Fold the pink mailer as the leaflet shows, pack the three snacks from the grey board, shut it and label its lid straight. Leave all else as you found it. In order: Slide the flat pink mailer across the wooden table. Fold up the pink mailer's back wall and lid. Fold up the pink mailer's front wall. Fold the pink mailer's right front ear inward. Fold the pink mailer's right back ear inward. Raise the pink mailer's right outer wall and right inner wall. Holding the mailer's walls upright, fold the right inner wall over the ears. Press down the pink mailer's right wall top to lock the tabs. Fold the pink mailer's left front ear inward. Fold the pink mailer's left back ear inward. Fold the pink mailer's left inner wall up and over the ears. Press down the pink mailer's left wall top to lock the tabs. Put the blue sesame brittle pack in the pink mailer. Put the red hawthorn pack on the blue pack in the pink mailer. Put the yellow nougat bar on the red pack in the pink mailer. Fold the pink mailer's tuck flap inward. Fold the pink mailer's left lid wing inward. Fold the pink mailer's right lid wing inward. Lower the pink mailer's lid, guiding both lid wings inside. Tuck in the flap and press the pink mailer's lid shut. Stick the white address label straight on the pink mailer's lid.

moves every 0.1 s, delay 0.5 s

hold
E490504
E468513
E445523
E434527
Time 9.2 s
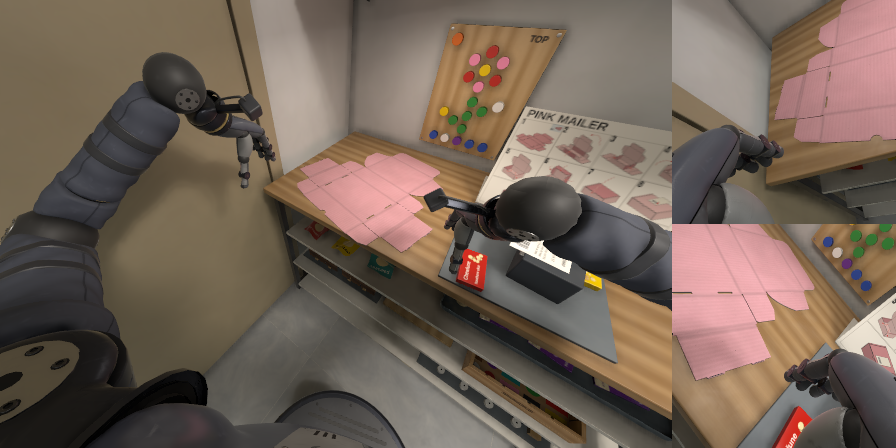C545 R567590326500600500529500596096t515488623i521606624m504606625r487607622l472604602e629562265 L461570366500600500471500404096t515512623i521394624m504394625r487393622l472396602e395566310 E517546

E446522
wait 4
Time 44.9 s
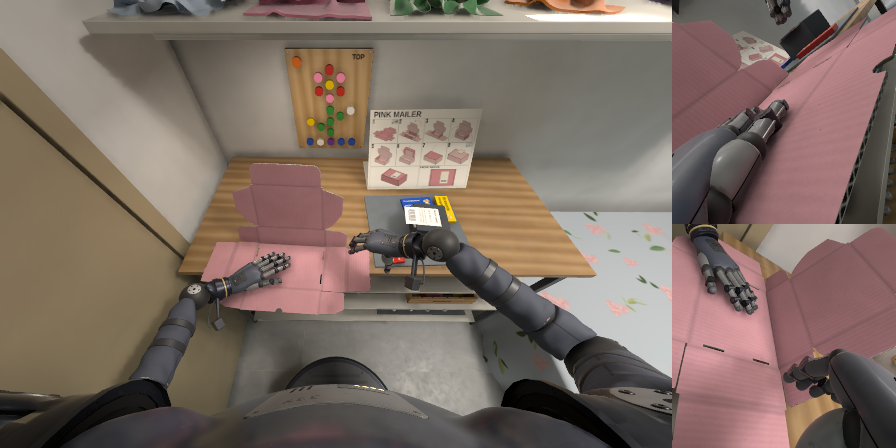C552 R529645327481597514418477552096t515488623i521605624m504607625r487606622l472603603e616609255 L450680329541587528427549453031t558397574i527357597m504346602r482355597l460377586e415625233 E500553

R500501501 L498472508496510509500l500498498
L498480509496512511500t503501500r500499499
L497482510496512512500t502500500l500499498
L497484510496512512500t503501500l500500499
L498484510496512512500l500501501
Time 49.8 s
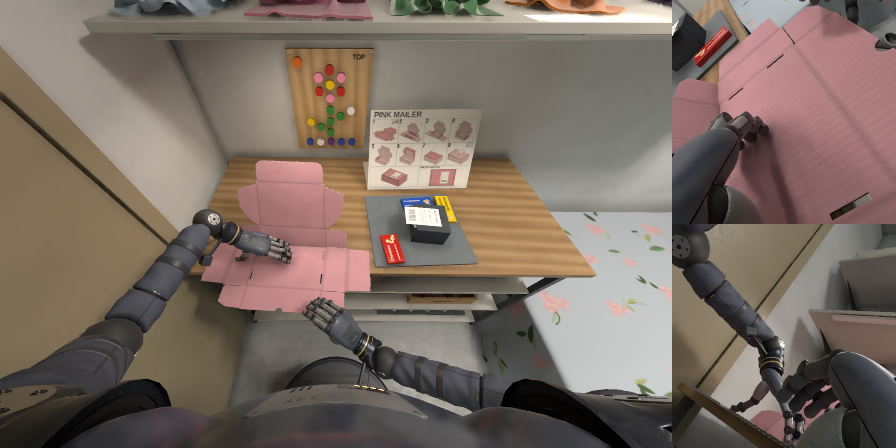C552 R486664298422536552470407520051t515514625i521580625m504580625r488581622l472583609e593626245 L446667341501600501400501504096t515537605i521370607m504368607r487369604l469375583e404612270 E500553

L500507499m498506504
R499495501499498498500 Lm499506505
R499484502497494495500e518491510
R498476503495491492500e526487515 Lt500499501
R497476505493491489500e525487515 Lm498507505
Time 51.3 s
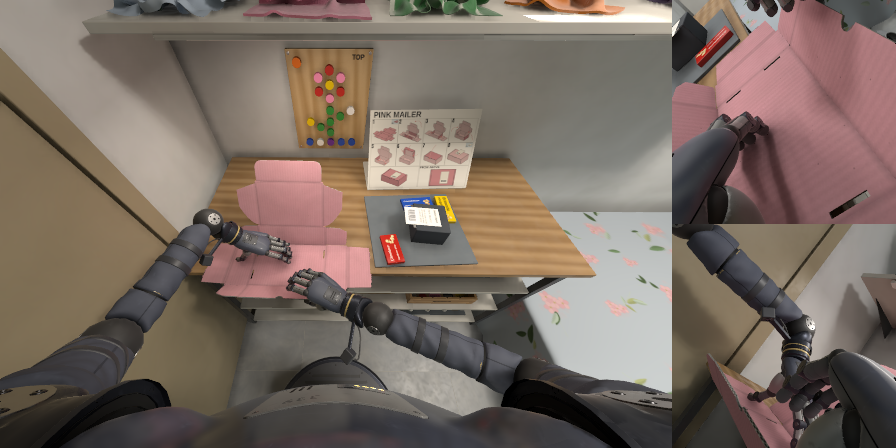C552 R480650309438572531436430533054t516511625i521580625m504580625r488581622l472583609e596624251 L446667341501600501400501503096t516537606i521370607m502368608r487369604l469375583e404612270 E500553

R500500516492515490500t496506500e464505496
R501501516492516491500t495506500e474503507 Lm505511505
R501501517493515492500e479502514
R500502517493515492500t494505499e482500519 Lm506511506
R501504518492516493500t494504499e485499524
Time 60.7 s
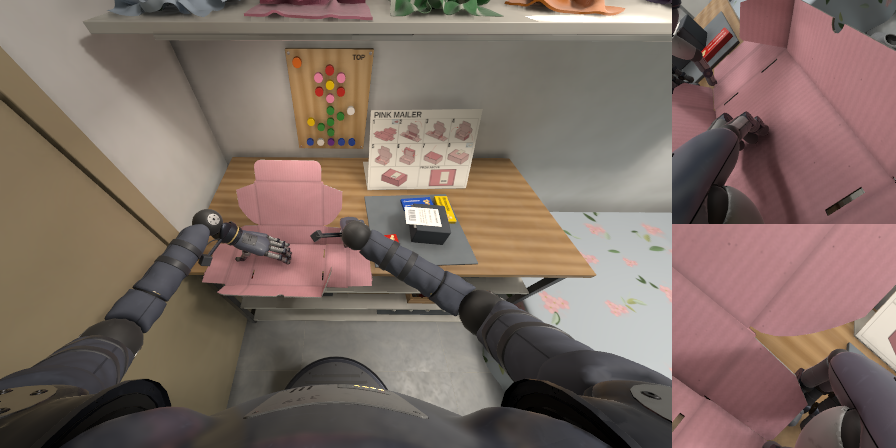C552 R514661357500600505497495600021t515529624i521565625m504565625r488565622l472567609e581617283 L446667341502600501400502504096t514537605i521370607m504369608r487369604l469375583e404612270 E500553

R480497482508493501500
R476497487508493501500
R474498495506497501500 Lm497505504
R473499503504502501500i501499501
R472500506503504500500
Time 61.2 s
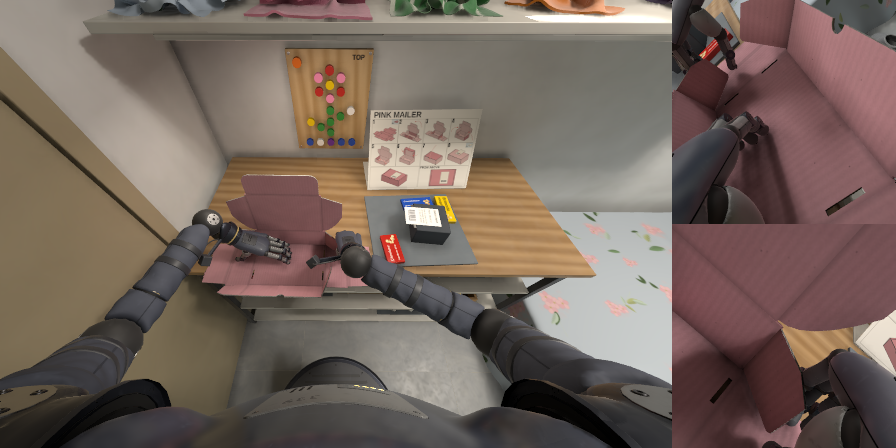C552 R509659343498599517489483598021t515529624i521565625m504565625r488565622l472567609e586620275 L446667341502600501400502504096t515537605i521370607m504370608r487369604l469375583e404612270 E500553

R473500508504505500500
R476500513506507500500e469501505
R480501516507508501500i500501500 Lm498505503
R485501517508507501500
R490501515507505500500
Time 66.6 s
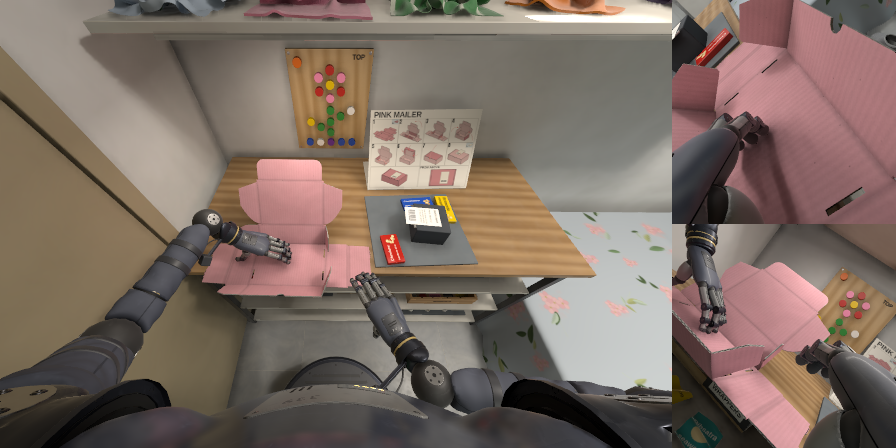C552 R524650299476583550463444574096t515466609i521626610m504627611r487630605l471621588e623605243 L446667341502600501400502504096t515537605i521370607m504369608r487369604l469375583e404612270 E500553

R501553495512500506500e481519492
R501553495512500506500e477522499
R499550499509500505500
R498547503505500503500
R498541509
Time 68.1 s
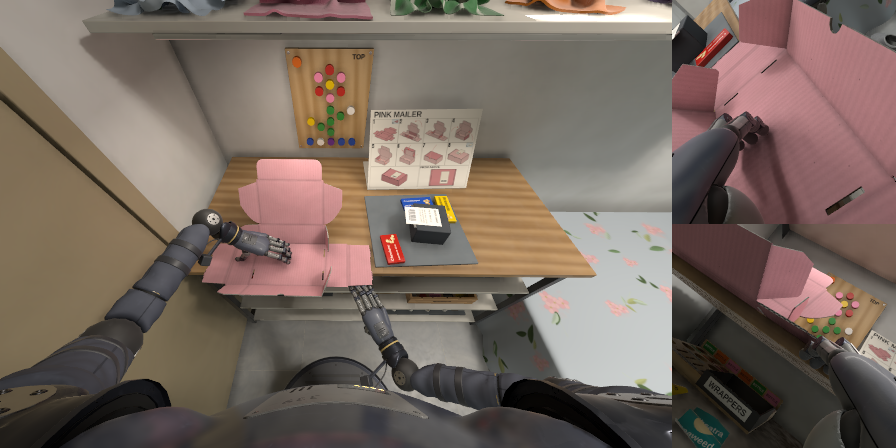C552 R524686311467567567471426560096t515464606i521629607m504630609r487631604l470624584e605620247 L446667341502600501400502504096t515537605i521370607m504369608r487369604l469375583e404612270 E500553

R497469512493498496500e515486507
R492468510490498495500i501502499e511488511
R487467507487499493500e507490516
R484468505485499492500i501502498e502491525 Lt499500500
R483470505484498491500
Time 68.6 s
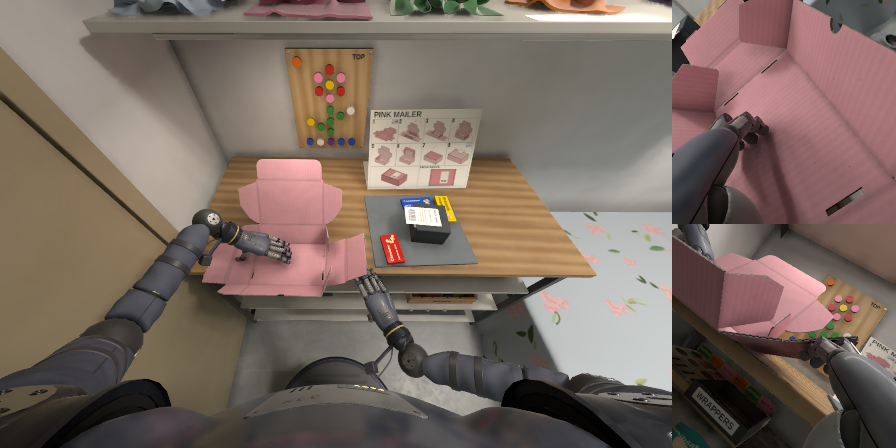C552 R525670316468572562467430564096t515464606i521628608m504631608r487631604l470624584e615613248 L446667341502600501400502504096t515537605i521370607m504370608r487369604l469375583e404612270 E500553

R482473505484496491500i501502498
R480475505484493490500 Lm498505504
R479478506485491490500
R479480506486490491500i501502499
R478484505487489491500
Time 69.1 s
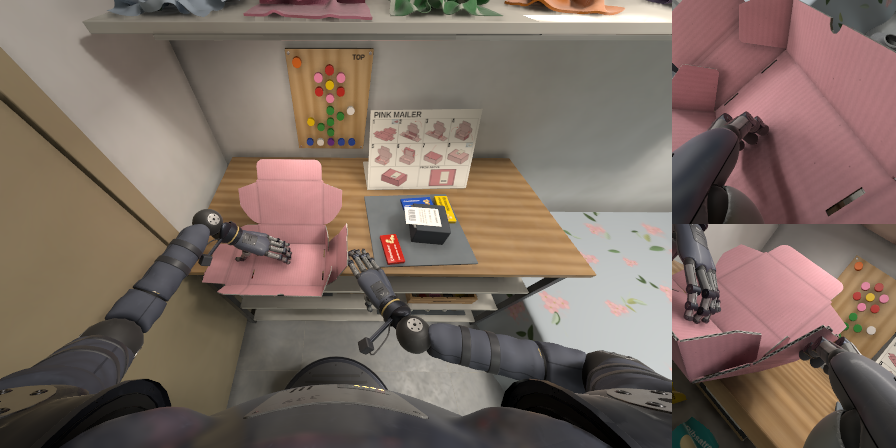C552 R519653319477587543458452577096t515464606i521629607m504631608r487631604l470624584e617607259 L446667341502600501400502504096t515537605i521370607m504370608r487369604l469375583e404612270 E500553

R476488505489488492500e477484542
R474496506493487495500e478487534
R474504507496486497500
R482514509498484499500i502501500
R491521510499482500500 Lm498505503
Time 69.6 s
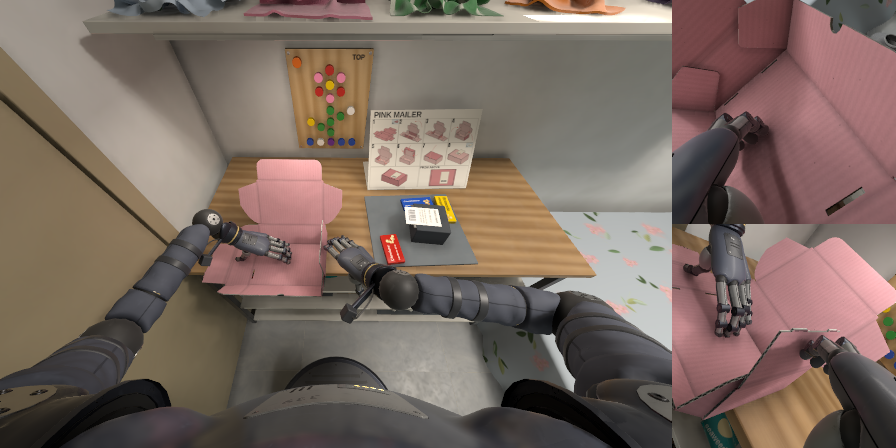C552 R509642321489598516440481578096t515464606i521630606m504631608r487631604l470624584e609601283 L446667341502600501400502504096t515537605i521370607m504370608r487369604l469375583e404612270 E500553

R497524508498486499500
R500523506497491497500i502497502
R504518504498495496500
R510512502498498497500i501497502m500496502 Lt501500500m499505504
R514507501i500497502m499495503
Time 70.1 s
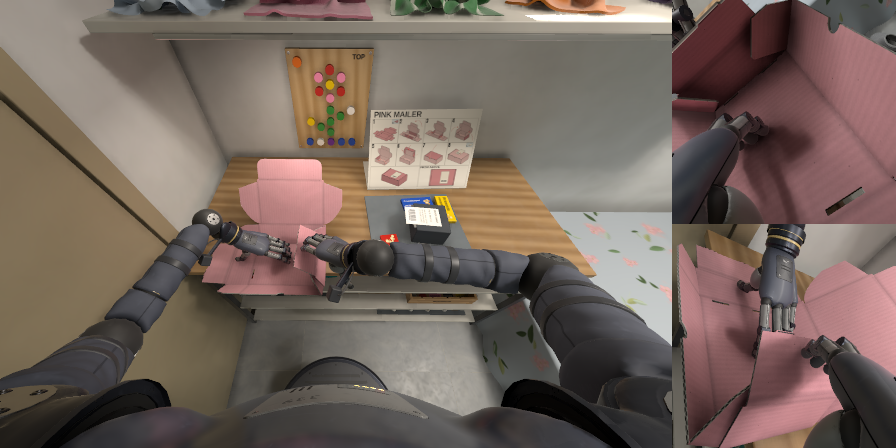C552 R498645324492599506420490559096t515464606i520633605m504631608r487631604l470624584e602595295 L446667341502600501400502504096t515537605i521370607m504369608r487369604l469375583e404612270 E500553

R515504501m499494504
R511503501i499497502m499494504 Lm499506505
Rm499493504
Ri498497502m499492505
hold
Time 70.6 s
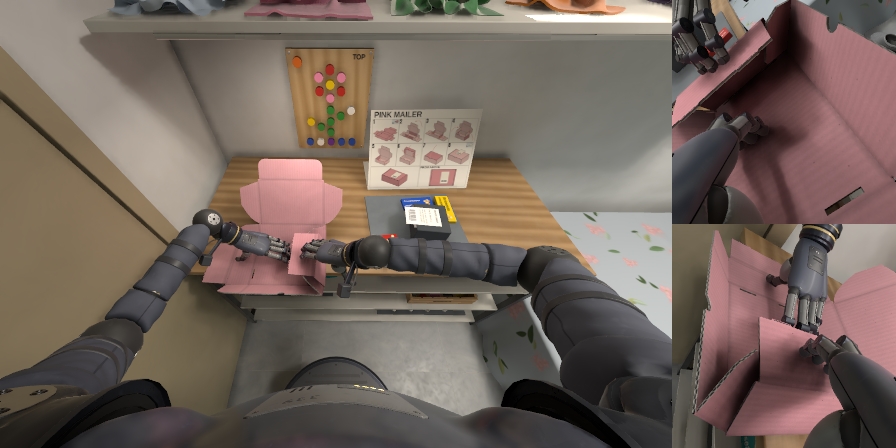C552 R501651325494600503414493551096t515464606i523631606m505634606r487631604l470624584e603593296 L446667341502600501400502504096t515537605i521370607m504369607r487369604l469375583e404612270 E500553

R502502501t500504504i499494505m499490507r500496504l501496505
R497492499500504500500t500511510i499488510m500485512r500488510l502489511
R493480497501508502500t500512510m500486511r500488510l502489511
R498474494501512502500t500510508i500488509m501486510r500487509l501494506
R507472493501514500500t500507504i501494504m500494504r500495504l500496503 L500503499t499500500
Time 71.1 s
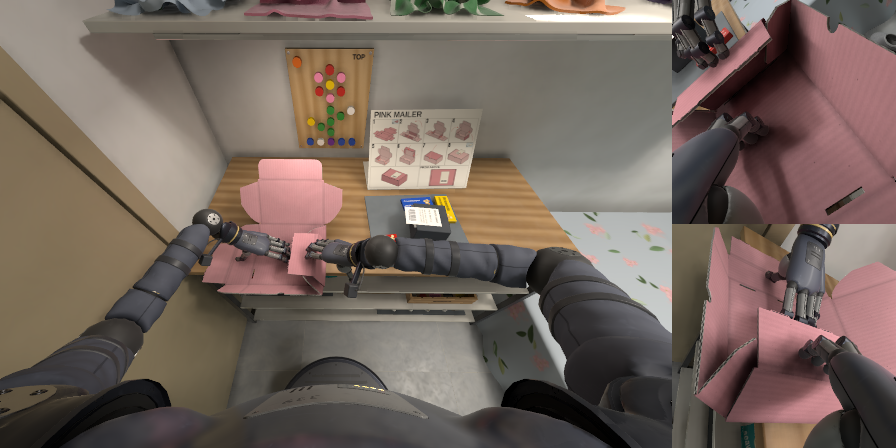C552 R503651325493600503414493550096t515464606i522629607m504632607r487631604l470624584e605592295 L446667341502600501400502504096t515537605i521370607m504369608r487369604l469375583e404612270 E500553

R521476494500513499500i501496502m500496502r500496503e515494492 L500485499
R533483496499510500500t500502501m500499500l500498502e527487486 L500464499
R542487498497508502500t500499499i500495502m500496501e537481479 L501448500500498502500t500499501m500499499
R545490499494507505500t501510503i500490504m500493502e541476473 L504447498500496501500m501496497
R543492502491505508500t501523506i500485505m500491502 L510458494499490499500m501495496
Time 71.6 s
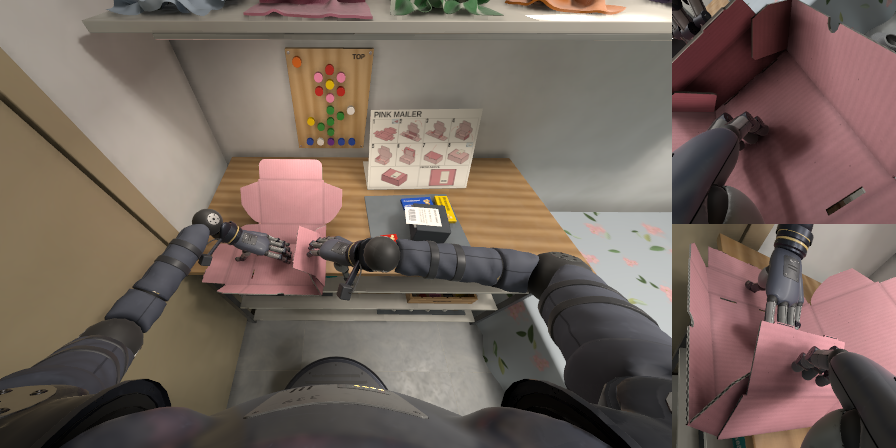C552 R502641323492599507423489563096t515477617i520615619m504616620r487616616l472614596e606594293 L446666341502600501400502504096t515537605i521370607m504370609r487369604l469375583e404612270 E500553

R540495506488503510500 L515471491499485498500
R535498511486503511500t500490497i500509497m500505499 L518482491499482498500
R528501515486504511500t499485496i500512496m500506499r500498501l500499501 L518488491499481498500
R519507522486505510500t499484495i500512496m500507499r500499500l501500500 L518492491498482497500
R509513529485506509500t500495498 L518495490498482497500
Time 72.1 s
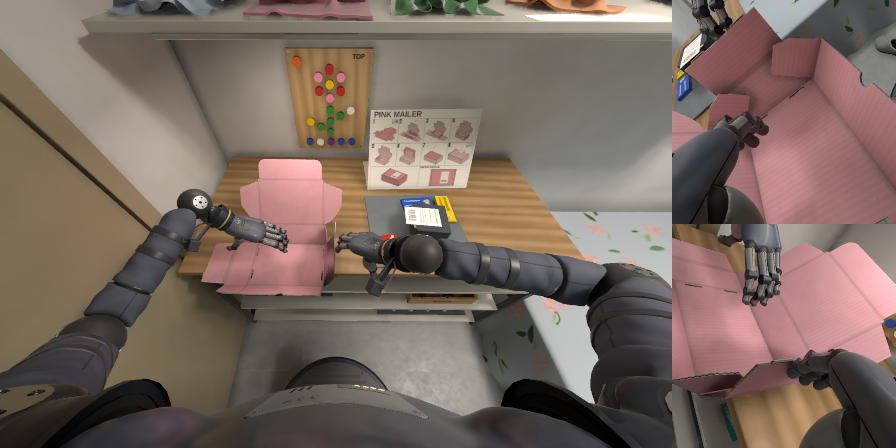C552 R523634321485599500434490574096t515487621i521604623m504609622r488615618l472611597e624584281 L448644339500600500400500496096t515537606i521370607m504371609r487369604l469375583e398607269 E500553

R499519535484506508500t500498499i500502499r500501499l500501499 L519496490499482497500
R492523539484507506500 L519495491499482498500
R490524541484507506500 L518494491499482498500
R490524542484507506500 L518494490499482497500
R491525542484507505500 L519494489499482497500
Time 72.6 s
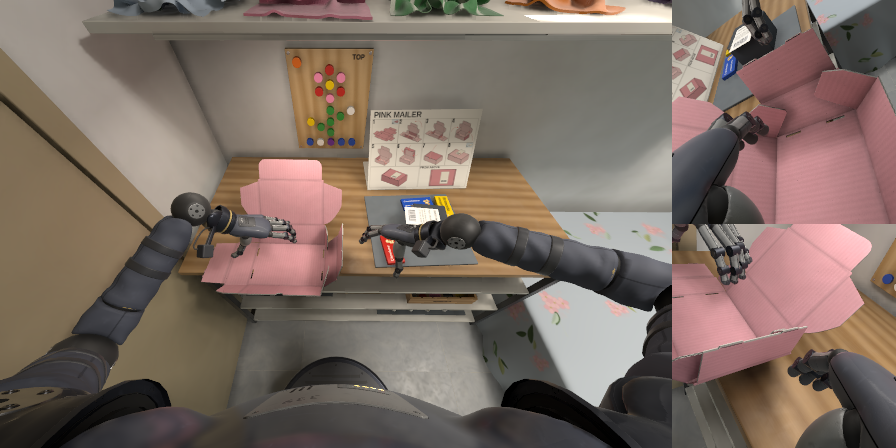C552 R535636331466591477441498581096t515481619i521612620m504613621r488613618l472611598e630576277 L458637334504600498407503463096t515536606i521370607m504370608r487369604l469375583e398611262 E500553

R491523538486507505500 L519495490499482498500
R495515524492505503500 L518495490499482498500
L518494490499482497500
L519494489499482497500
R501499499 L520494489499482498500
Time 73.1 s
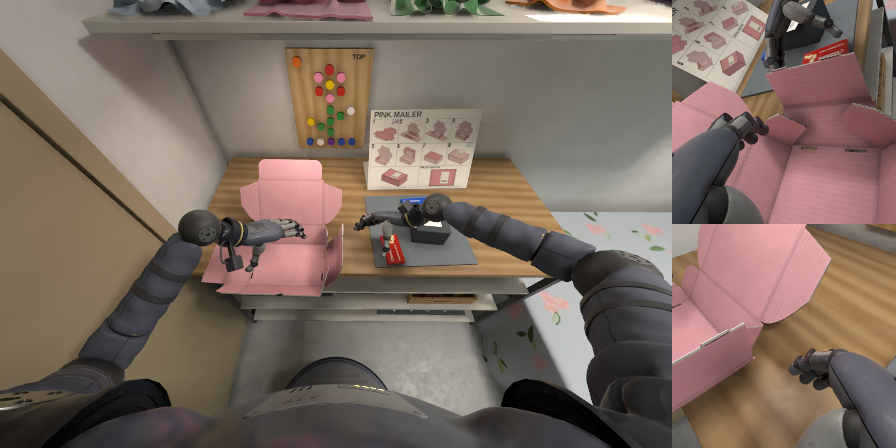C552 R530648352452576456450518585096t515481619i521613620m504614621r488614617l472610599e613587291 L468634329509600499425506434096t515536606i521370607m504370608r487369604l469375583e402616255 E500553

R500500500500500500500 L519494490499482498500
L518495491499482498500
L518497490500482497500
L517499489502482496500
L514506490507485495500
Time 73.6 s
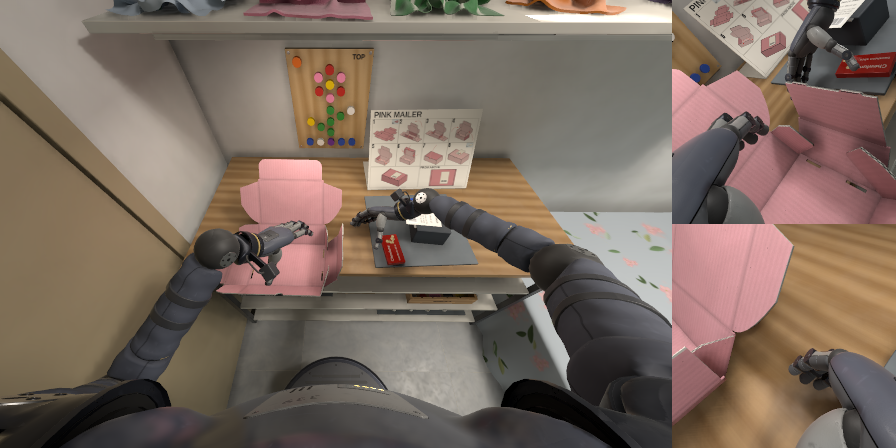C552 R529651358448571453453522586096t515481619i521613620m504614621r488614617l472610599e606590295 L478631324514599501452508413096t515536606i521370607m504370608r487369604l469375583e413624250 E500553

L510513492511489494500
L505519493515494494500
L501522495517497494500
L499524496518499494500
L499525496518500494500
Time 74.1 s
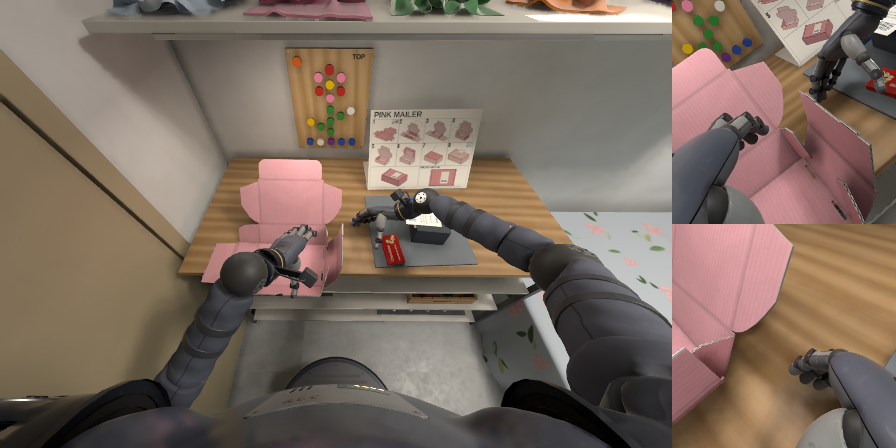C552 R529652358448571453453522585096t515481619i521613620m504614621r488614617l472610599e606590295 L488630318520597510483514402096t515536606i521370607m504370608r487369604l469375583e427630239 E500553

L500525496518500494500
L500523496517500494500
L501514497510500496500
L501505499504500499500
L500500501501500500500
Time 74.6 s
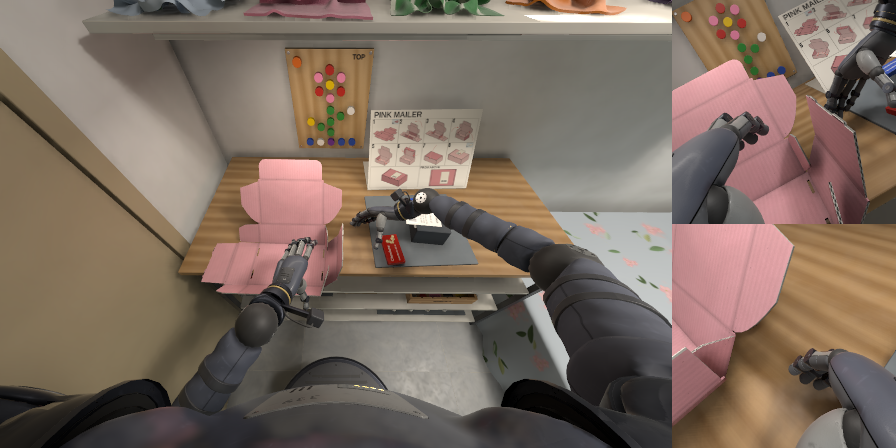C552 R529652358448571453453522585096t515481619i521613620m504614621r488614617l472610599e606590295 L489642317529587540493543410096t515536606i521370607m504370608r487369604l469375583e424625213 E500553

hold
hold
hold
R500500499
R500500498
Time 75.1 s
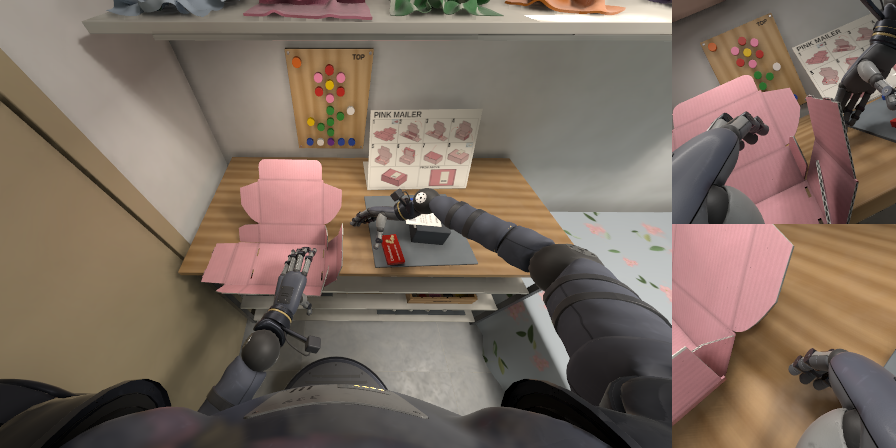C552 R529652358448571453453522585096t515481619i521613620m504614621r488614617l472610599e606590295 L489648316534578553495557418096t515536606i521370607m504370608r487369604l469375583e431622202 E500553

hold
hold
hold
R487502500500500506500 Lt500495505i500505504m500505504r500505505l501504505
R475505501500500513500e484518500
R469508501500500516500e478523499 Li500505504m500505504r500505505
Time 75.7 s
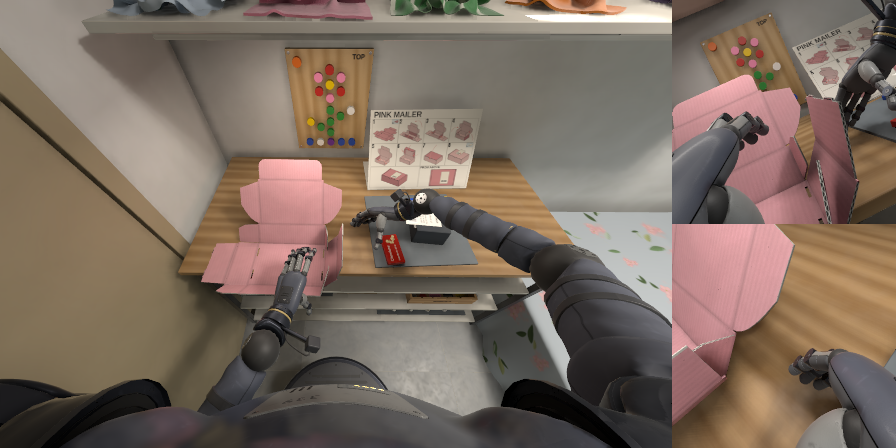C552 R529652357448571453453523585096t515481619i521613620m504614621r488614617l472610599e607590295 L489648316534578553495557418096t515536606i521370607m504370608r487369604l469375583e431622202 E500553

R470507502501500516500e474524497 Lt500498503i500504504m500504504r500506504l501504504
R470507501501500516500e470524497 Lt500498502i500504503m500504504l501503503
R470507501500500516500 Lt500498502i500503503r500503502
R472507499500500516500 Lt500497502
R474506498500501515500 L500500501t500496502i500503502m500502500
R478504497501501515500 L498500507t500499500i500501500m500501500
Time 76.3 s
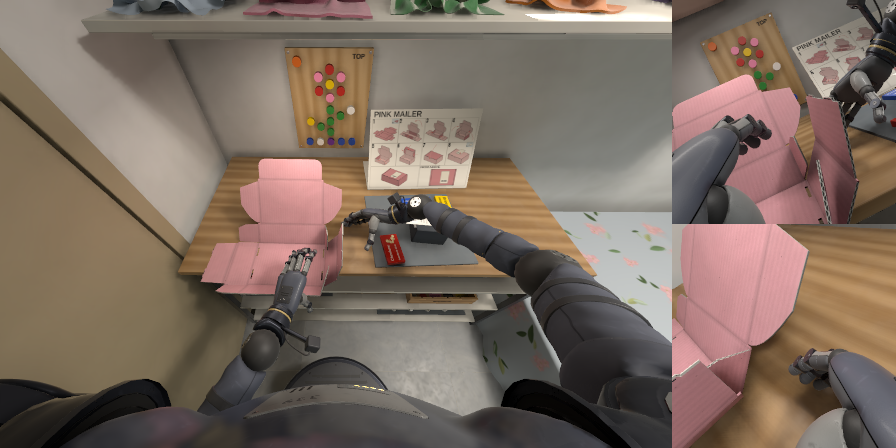C552 R518653357436561453450513585096t515481619i521613620m504614621r488614617l472610599e598599294 L489647316534578553495557418096t515532610i521375611m504375612r487374610l470379588e431622202 E500553

R481502496501500515500 L497501512500501500500t501500500
R489501497500500509500 L498501510t500501499m500499500
R495501499500500503500 Lt501500500i500499500
hold
R501499499
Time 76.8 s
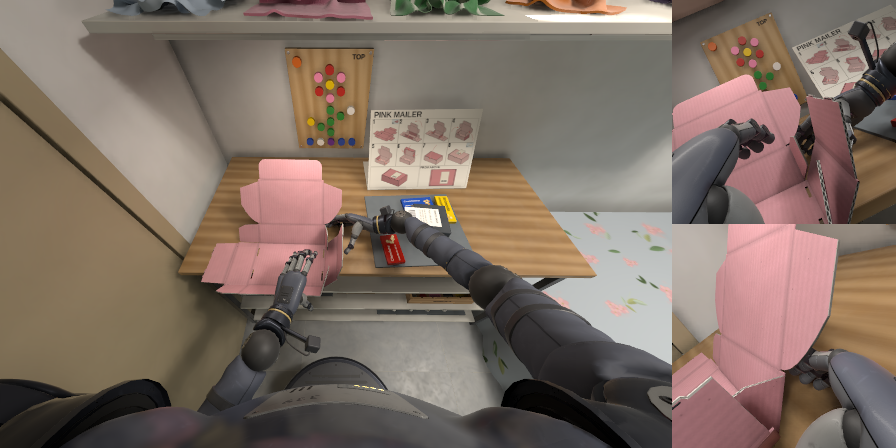C552 R503656357421540453448498586096t515481619i521613620m504614621r488614617l472610599e580609292 L489648317534578553495557418096t515527614i521380615m504379615r487378612l471382591e431622203 E500553

hold
hold
Le497500501
Le489500506
Le481499511
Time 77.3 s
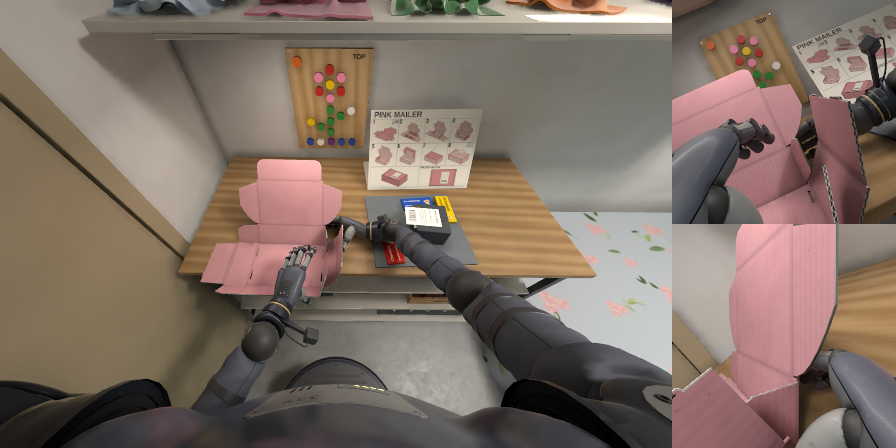C552 R498656357417531454449491586096t515481619i521613620m504614621r488614617l472610599e575611292 L489648320534578552495557418096t515527614i521379615m504378615r487378612l471382591e429623206 E500553

Le477498515
Le474498518
Le473497521
Le473496523
Le482496516
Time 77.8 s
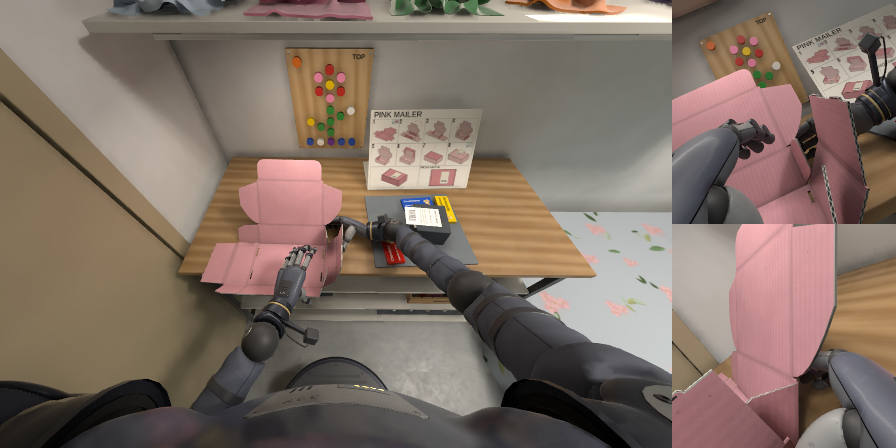C552 R498656356417531454449491586096t515481619i521613620m504614621r488614617l472610599e575611292 L489648320534578552495557418096t515527614i521379615m504378615r487378612l471382591e425623209 E500553

hold
hold
R500500498m500499500l499501500 L500499501501500500500
R500500492501500499500t500508505i500492505m500491504r500492505l500489507 L500493509502500500500
R499500486503499498500t500511506i500490506m500488504r500489505l500487508 L501487516504500501500
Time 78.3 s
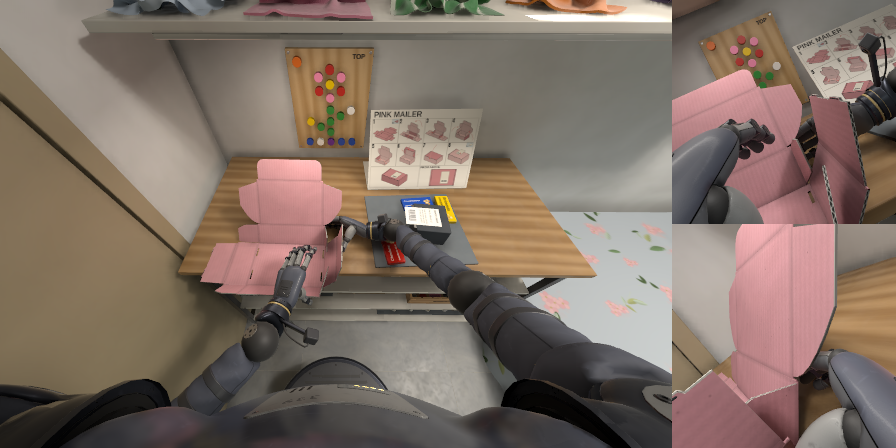C552 R499656356417531454449491586096t515481619i521613620m504614621r488614617l472610599e575611292 L489648320534578552495557418096t515527614i521379615m504378615r487378612l471382591e412621219 E500553

R499499485503499497500t500512505i500488505m500489503r500488504 L501486518507499501500
R500498488502498497500t500512502i500499500m500490501r500488501l500497502 L501489515509499500500e511506501
R500498491501498497500t500504501m500494500r500496500l500499501 L500492513511499500500
R499498492501499497500t501497499i500499501m500502500r500497500l500501500 L500493512512500500500
R498498492500501496500t501505502i500486505m500501501r500499500 L500495510511500500500
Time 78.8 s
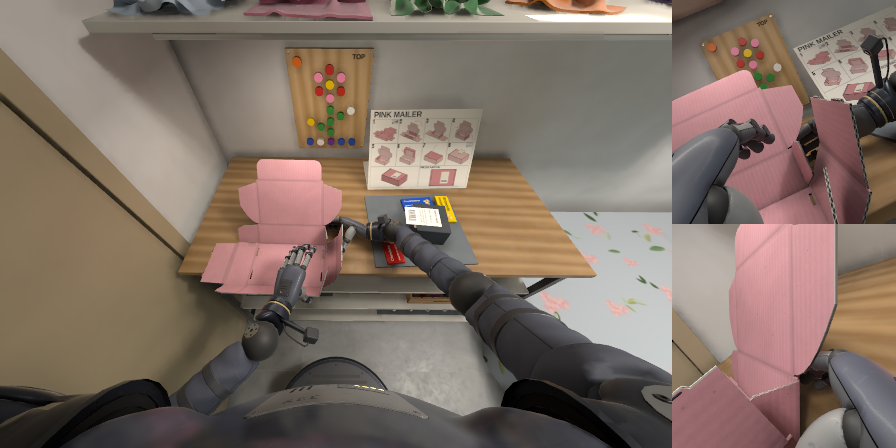C552 R498656354417533454449491585096t515483621i521611622m504609623r488611619l472605602e579612289 L489646323534577554495559419096t515527614i521379615m504378615r487378612l471382591e413622222 E500553

R496497492499503496500t501523503i500482505m500496501e514497497 L500499506509499500500
R496498495498504497500t501521504i500486504e512497498 L500502503505499500500
R496498497497504498500t501510502m500495500r500498500l500499500 L501501501502500500500
R495500498496505498500t501494499i500492502m500497500 L500500503
R494500498497506498500t501490498i500495501m500498500
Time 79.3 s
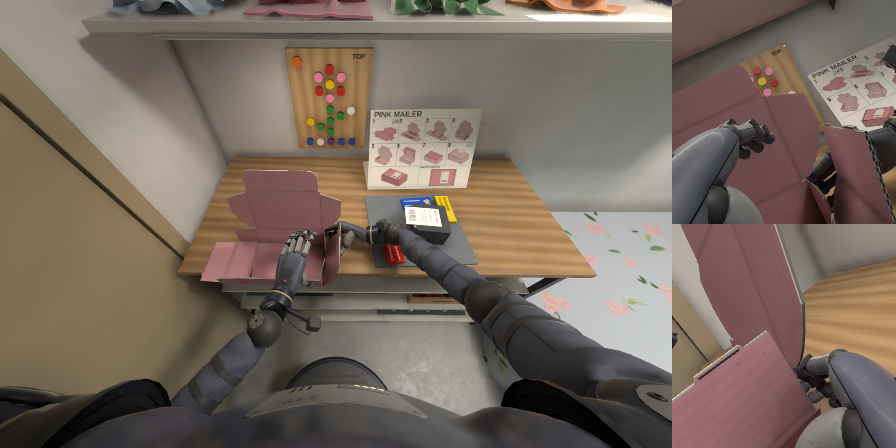C552 R498655349420539454447491584096t515493624i521607623m504601625r488599622l472598606e586613286 L489640330533566567495573431096t515528614i521379615m504378615r487378612l471382591e422625218 E500553

R495500497497506499500t502494499m500501500
R495500496497506499500i500498500 Lt498499500
R495500496498506499500t503500500
R495500496499505500500
R496501497499503500500
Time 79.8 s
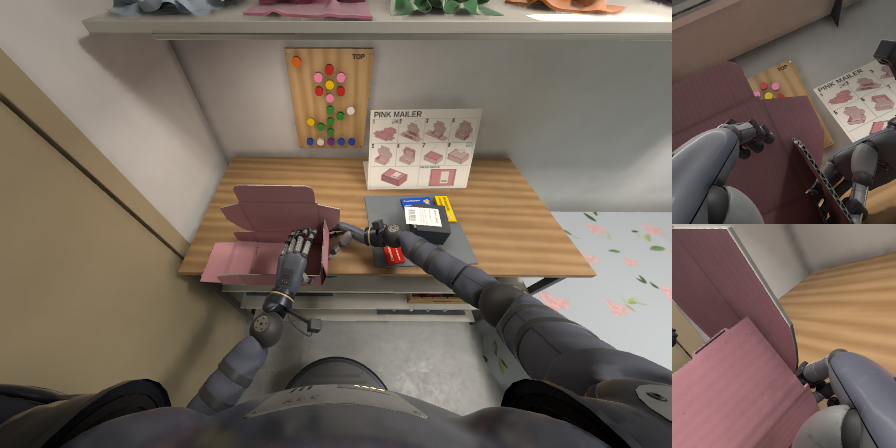C552 R497654348418541460455497589079t513504627i521599626m504597626r488596622l473593608e591611285 L489640331533562571495576435096t516528614i521379615m504378615r487378612l471382591e428626214 E500553

R497501497
hold
hold
R497501497500502501500 Lt501499501
R497502496501503501500
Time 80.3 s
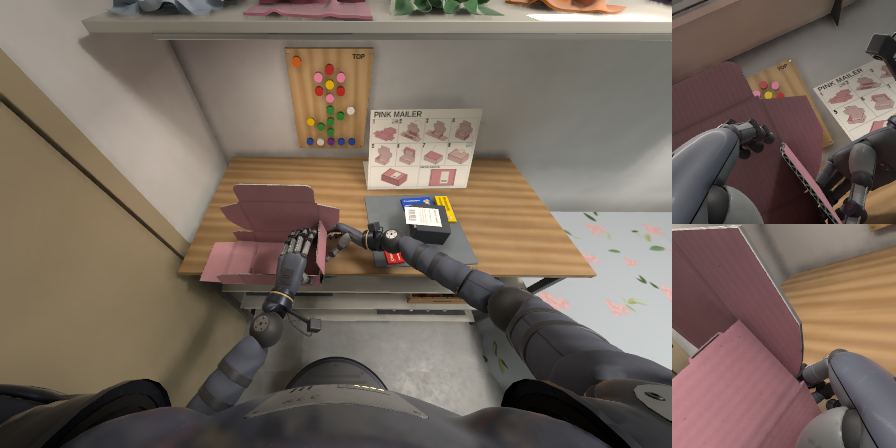C552 R495653348415541467464500593084t511499625i521598626m504599626r488596622l473592608e593611283 L489641331533562571495576435096t514528614i521379615m504378615r487378612l471382591e427626215 E500553

R497502496501504500500 Lt502499501
R496502496501503500500
R496503497501502501500
hold
R497502497 Lt501498501
